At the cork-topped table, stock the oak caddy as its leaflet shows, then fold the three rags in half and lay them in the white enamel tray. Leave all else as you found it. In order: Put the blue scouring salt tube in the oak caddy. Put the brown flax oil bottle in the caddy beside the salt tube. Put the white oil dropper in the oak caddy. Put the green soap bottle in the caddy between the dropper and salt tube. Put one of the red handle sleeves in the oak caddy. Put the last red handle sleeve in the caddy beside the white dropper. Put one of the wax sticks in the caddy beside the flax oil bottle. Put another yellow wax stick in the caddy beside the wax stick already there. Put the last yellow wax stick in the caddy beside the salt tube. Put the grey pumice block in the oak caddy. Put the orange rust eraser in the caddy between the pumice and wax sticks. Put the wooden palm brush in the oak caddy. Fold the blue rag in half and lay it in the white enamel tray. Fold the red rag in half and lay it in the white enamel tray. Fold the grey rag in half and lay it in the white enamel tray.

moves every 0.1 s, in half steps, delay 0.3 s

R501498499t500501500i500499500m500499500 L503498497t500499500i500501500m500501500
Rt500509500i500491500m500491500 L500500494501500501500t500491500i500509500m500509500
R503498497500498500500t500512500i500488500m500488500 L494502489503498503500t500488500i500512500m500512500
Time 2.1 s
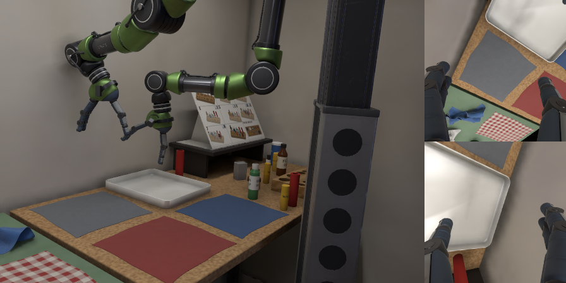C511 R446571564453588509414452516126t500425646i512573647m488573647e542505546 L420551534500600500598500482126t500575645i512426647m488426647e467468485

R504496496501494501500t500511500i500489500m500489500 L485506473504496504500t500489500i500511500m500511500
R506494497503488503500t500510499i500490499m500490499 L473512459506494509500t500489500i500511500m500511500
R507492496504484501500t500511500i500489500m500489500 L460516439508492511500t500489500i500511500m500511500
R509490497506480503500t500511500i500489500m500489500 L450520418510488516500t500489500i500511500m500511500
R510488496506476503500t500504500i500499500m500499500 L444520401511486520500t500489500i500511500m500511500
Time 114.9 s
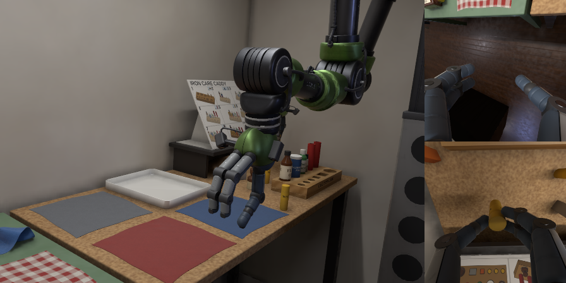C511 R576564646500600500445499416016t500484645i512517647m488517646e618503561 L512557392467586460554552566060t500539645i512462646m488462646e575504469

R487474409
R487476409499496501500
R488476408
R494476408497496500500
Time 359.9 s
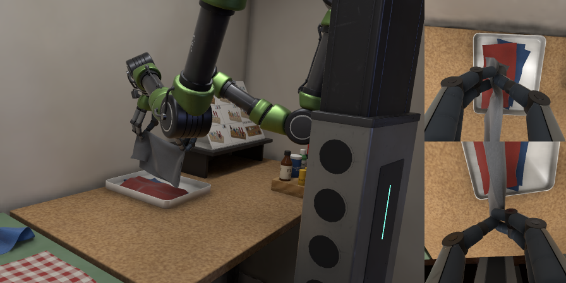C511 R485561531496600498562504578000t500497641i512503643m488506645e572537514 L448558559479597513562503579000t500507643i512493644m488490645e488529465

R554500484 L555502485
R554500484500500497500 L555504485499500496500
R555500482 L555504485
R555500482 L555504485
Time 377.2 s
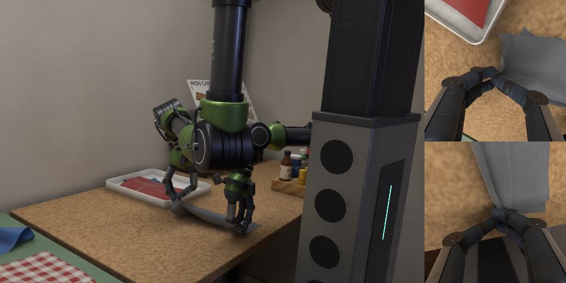C511 R525600480511598515558481579000t500497641i512503643m488506645e608534519 L481592506483599503597517484000t500504642i512493645m488493645e507538429

L500500500
L501502501
L501506501
L503510503
L503516503
L504520504501502501500
L506522506
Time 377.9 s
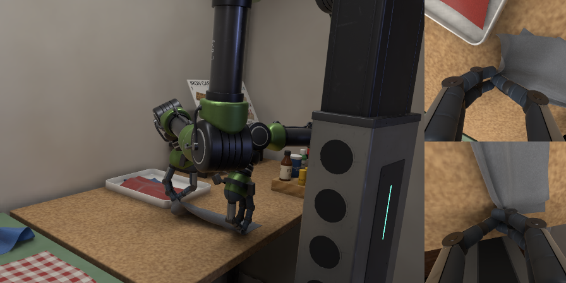C511 R525600480511598515558481579000t500497641i512503643m488506645e608534519 L481593507483599502597517484000t500504642i512493645m488493645e507538429

L508520509
L510520510
L511516511
L513516513
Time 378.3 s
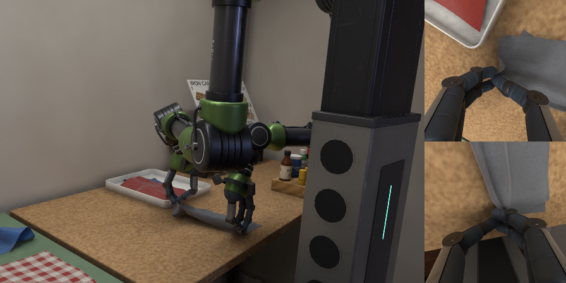C511 R525600480511598515558481579000t500497641i512503643m488506645e608534519 L482596508483598503597517483000t500504642i512493645m488493645e507538429

L513514516
L511512514
L510510513
L508508509
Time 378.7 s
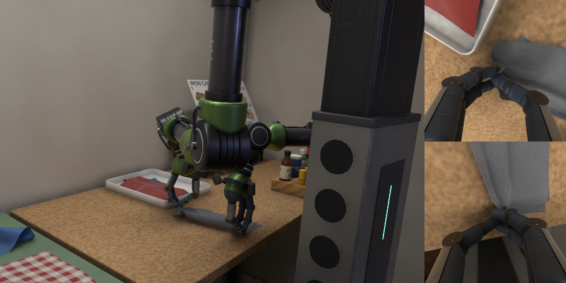C511 R525600480511598515558481579000t500497641i512503643m488506645e608534519 L483599510483598503597518483000t500504642i512493645m488493645e506538431

hold
hold
hold
hold
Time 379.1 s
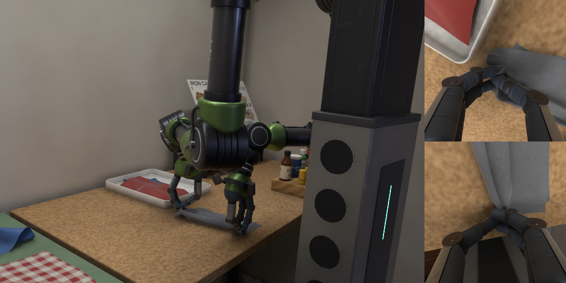C511 R525600480511598515558481579000t500497641i512503643m488506645e608534519 L485600512483598503597518483000t500504642i512493645m488493645e506538432

Lt500488494i500511495m500511495
Lt500497498i500504498m500504498
L500498500t500509502i500494501m500494501
Lt500511503i500493502m500493502
L500496500t500517504i500487502m500487502
L501494499500498500500t500508502i500493501m500494501
L501490499t500510500i500492500m500492500
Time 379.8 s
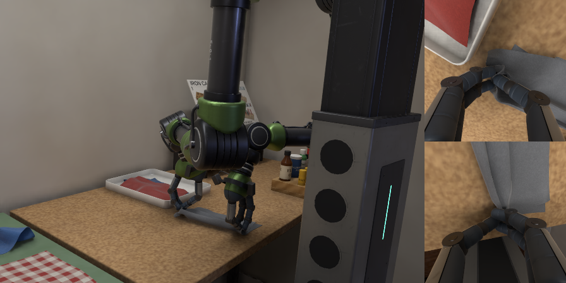C511 R525600480511598515558481579000t500497641i512503643m488506645e608534519 L485600512483598503597518483004t500510644i512489646m488489646e506538432

L501486496499494499500t500504500i500497500m500497500
L501480496500488497500t500506500i500494500m500494500
L501478496500482497500t500503500
L501478496500474497500t500505500i500494500m500494500
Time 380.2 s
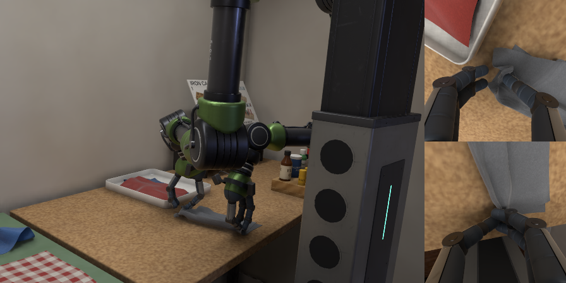C511 R525600480511598515558481579000t500497641i512503643m488506645e608534519 L485599512483598503597517485025t500522645i512480647m488480647e506538432

L501482493499468496500
L503482492500462494500
L503482489500458494500
L504482490501454493500
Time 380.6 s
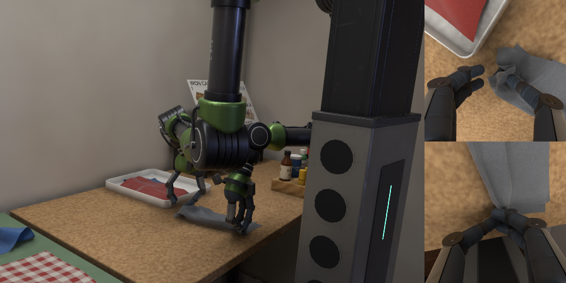C511 R525600480511598515558481579000t500497641i512503643m488506645e608534519 L485596511485599500599515497036t500527646i512474647m488474647e506538431

L503482489501452493500
L504484487503452494500
L503486489503452494500
L504492490503452494500
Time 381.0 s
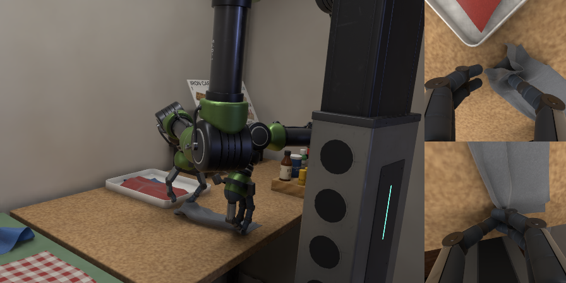C511 R525600480511598515558481579000t500497641i512503643m488506645e608534519 L486593510489599497597512522038t500528646i512473647m488473647e508538428

L504496490503450494500
L503498489503450494500
L504498487504450496500
L503500489504452496500
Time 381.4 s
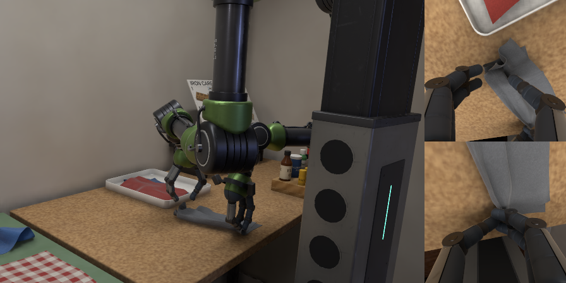C511 R525600480511598515558481579000t500497641i512503643m488506645e608534519 L486592508493600496588508547038t500528646i512473647m488473647e510537424

L503500489504456496500
L503500489503460497500
L504500490503464497500
L504498493504468499500
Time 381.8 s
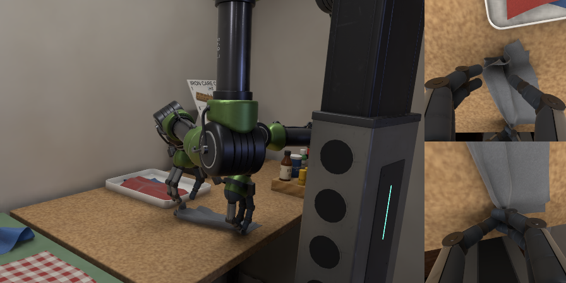C511 R525600480511598515558481579000t500497641i512503643m488506645e608534519 L487592507497600497572505570038t500528646i512473647m488473647e512537418

L503498494504474499500
L501498496503480500500
L500500497503486500500
hold
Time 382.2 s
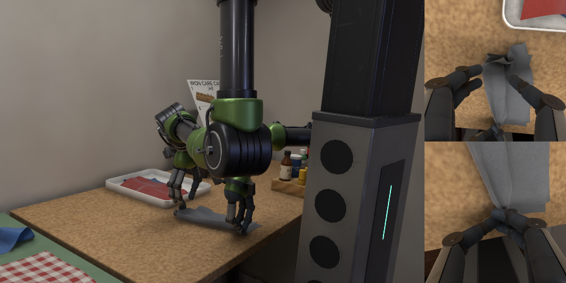C511 R525600480511598515558481579000t500497641i512503643m488506645e608534519 L487592505499600498557502582038t500528646i512473647m488473647e514536414

hold
hold
L501498499
hold
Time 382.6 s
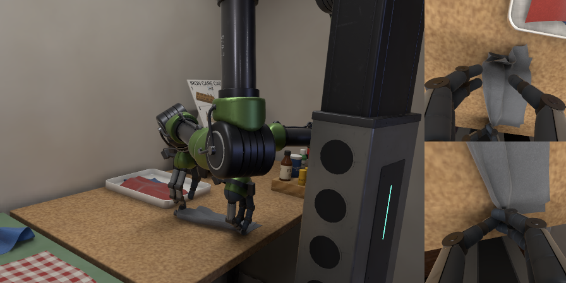C511 R525600480511598515558481579000t500497641i512503643m488506645e608534519 L487592505499600499552501585038t500528646i512473647m488473647e515535413

hold
L501500499501500499500t500499500
L501502496504498496500
L500504494510496493500
L500508489516494490500
L500512486523492486500
L502516482528490483500
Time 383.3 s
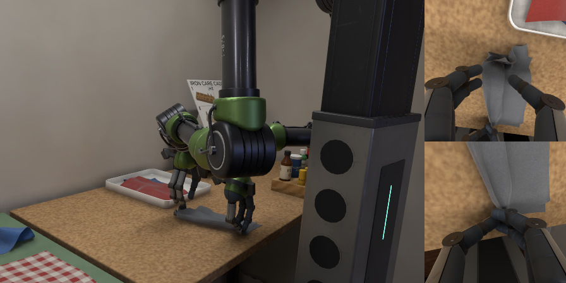C511 R525600480511598515558481579000t500497641i512503643m488506645e608534519 L487592505500600500552500586037t500528646i512473647m488473647e516535412

L500518480533488482500
L500520480536488482500
L499522482533490485500
L502526484530490488500
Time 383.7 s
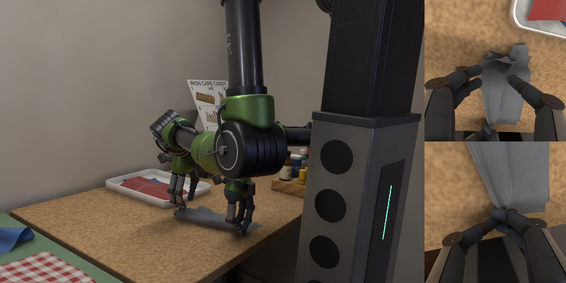C511 R525600480511598515558481579000t500497641i512503643m488506645e608534519 L487594503509598515546482587037t500527646i512473647m488473647e522533408

R500500500 L502526487524494490500
L502524490518496493500
L501518493511498494500
L501512496507498496500
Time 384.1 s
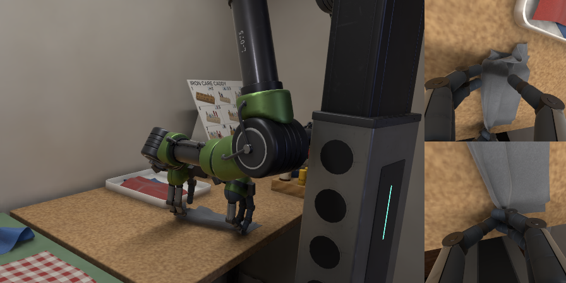C511 R525600480511598515558481579000t500497641i512503643m488506645e608534519 L488597501515594531540465585037t500527646i512473647m488473647e530531407

hold
L501504499
hold
Lt500499500i500501500m500501500
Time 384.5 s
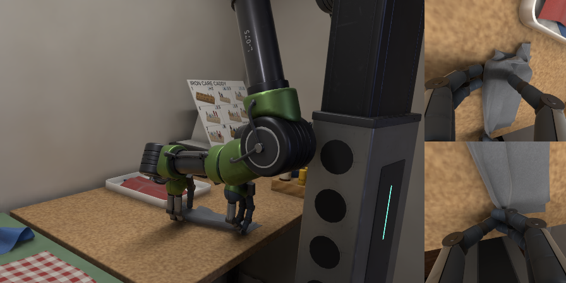C511 R525600480511598515558481579000t500497641i512503643m488506645e608534519 L488600500517591538538458583037t500527646i512473647m488473647e531531408

L500500500t500496499i500504499m500504499
Lt500497500i500504500m500504500
L500500500t500496499i500503499m500503499
Lt500490497i500507498m500507498
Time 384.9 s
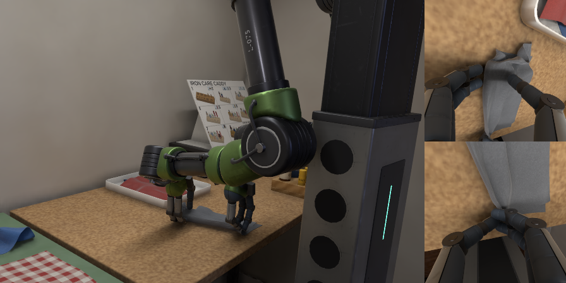C511 R525600480511598515558481579000t500497641i512503643m488506645e608534519 L488601500518591538537458583033t500525645i512475646m488475646e531531408

Lt500497500i500502500m500502500
Lt500495499i500504499m500505499
L500502500t500502501i500499501m500499501
Lt500495499i500504499m500504499
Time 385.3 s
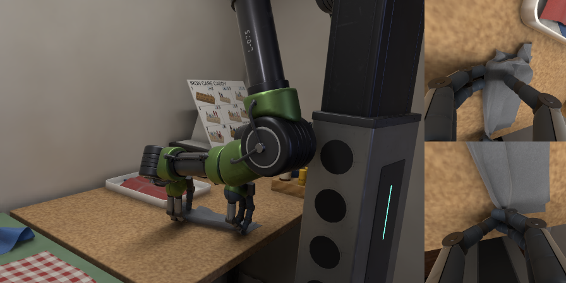C511 R525600480511598515558481579000t500497641i512503643m488506645e608534519 L488601500518591538537458583022t500519644i512480646m488480646e531531408

Lt500492498i500507499m500506499
Lt500493498i500506499m500505499
Lm500504499
Lt500499500m500502500
L501502499t500507503i500496502m500496502
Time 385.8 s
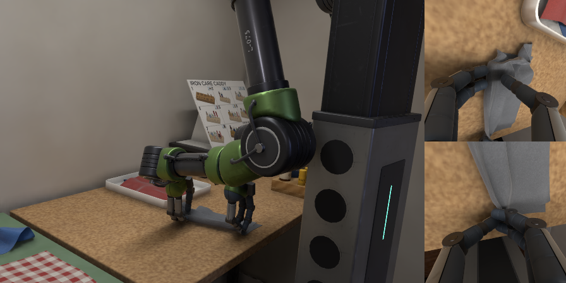C511 R525600480511598515558481579000t500497641i512503643m488506645e608534519 L488601500518591538537458583012t500513643i512484645m488484645e531531408

Lt500503502i500499501m500498501
Lt500503502i500499501m500500501
L500502500t500498500i500501500m500502500
Lt500492497i500506498m500506498
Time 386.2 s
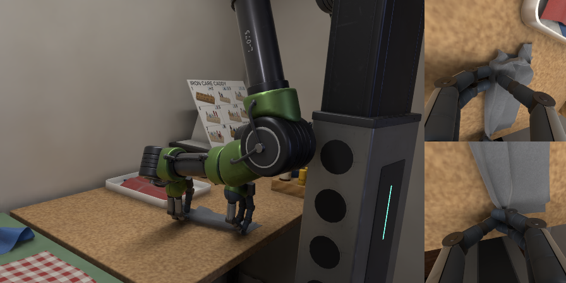C511 R525600480511598515558481579000t500497641i512503643m488506645e608534519 L488601500518591538538458583015t500516644i512484646m488484646e531531408

Lt500488495i500509497m500509497
Lt500492497i500507498m500507498
Lt500507503i500496502m500496502
Lt500511505
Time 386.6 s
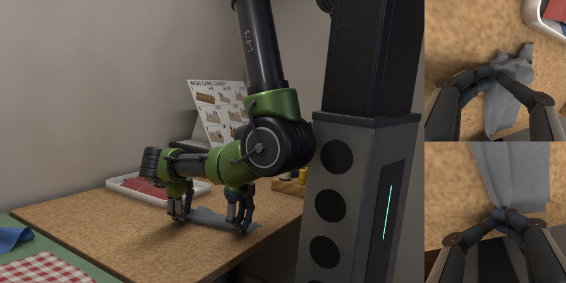C511 R525600480511598515558481579000t500497641i512503643m488506645e608534519 L488602500518591538537458583003t500509642i512489644m488489644e531531408

Lt500510504m500494502
Lt500504501
hold
hold
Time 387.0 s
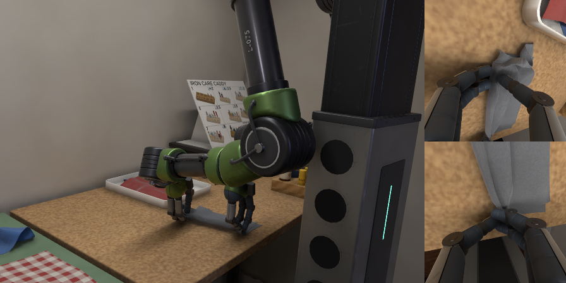C511 R525600480511598515558481579000t500497641i512503643m488506645e608534519 L488602500518591538537458583013t500516646i512486646m488486646e531531408

L500500500499500501500t500502500i500497500m500498500
L500500500494500503500t500504500i500495500m500495500
L496498501490500504500t500504500
L491498503484500507500
L484498504482500510500
L482498507482502510500
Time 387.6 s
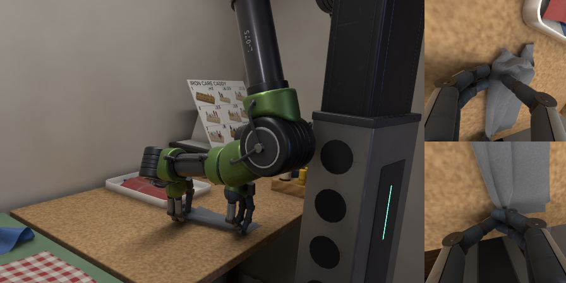C511 R525600480511598515558481579000t500497641i512503643m488506645e608534519 L487602500517592536538460584021t500520645i512482646m488481646e530531408

L477498508484502507500
L479498510489502506500
L479500510
L480500511494502503500
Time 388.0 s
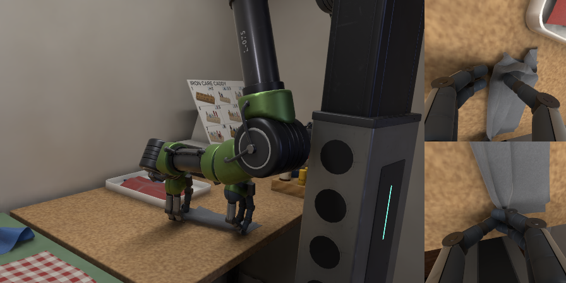C511 R525600480511598515558481579000t500497641i512503643m488506645e608534519 L485602500513595528540470586024t500521645i512480646m488480646e527533409

L480500511
L479498513496502501500
L479496513497502503500
L480496511497502503500
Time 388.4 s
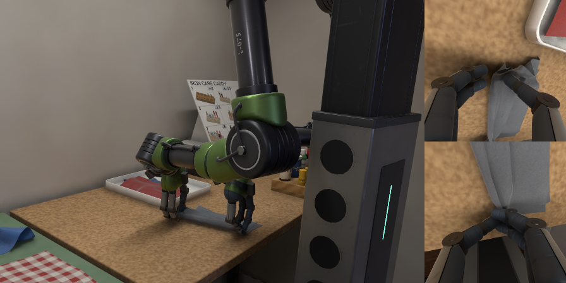C511 R525600480511598515558481579000t500497641i512503643m488506645e608534519 L481602502511597523541474587024t500521645i512480646m488480646e524534412

L482492510494502503500
L483488508494502503500
L487482507493502504500
L491480506493502504500
